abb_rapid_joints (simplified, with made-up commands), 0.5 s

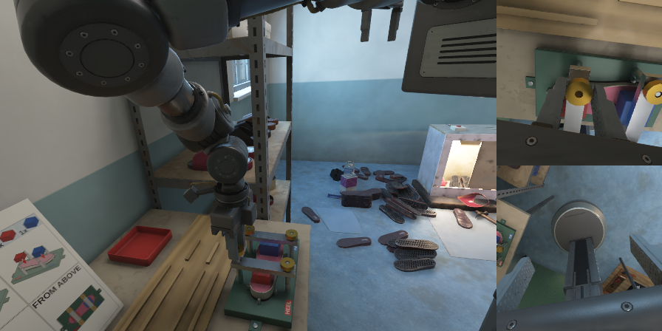R joints 154 7 -129 125 -32 39 -154, 378 -88 537, 0 0 -100, 0 -100 0, 110. L joints 34 80 -79 121 -53 -29 161, 256 467 119, 1 0 -100, 65 -76 1, 29. Torso joints 942. Base. Camera -138 632 488, 82 -43 -38, -48 -87 -6
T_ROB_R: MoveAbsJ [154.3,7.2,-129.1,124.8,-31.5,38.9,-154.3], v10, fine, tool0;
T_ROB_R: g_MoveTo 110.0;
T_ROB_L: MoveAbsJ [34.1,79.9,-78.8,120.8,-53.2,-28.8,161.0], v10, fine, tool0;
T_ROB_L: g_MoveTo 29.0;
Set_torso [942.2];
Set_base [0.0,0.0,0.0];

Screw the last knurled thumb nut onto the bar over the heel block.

T_ROB_R: MoveAbsJ [154.3,7.1,-129.2,124.7,-31.5,38.9,-154.4], v10, fine, tool0;
T_ROB_L: MoveAbsJ [33.8,78.9,-79.0,120.0,-53.3,-29.3,160.9], v20, fine, tool0;
T_ROB_L: g_MoveTo 19.2;
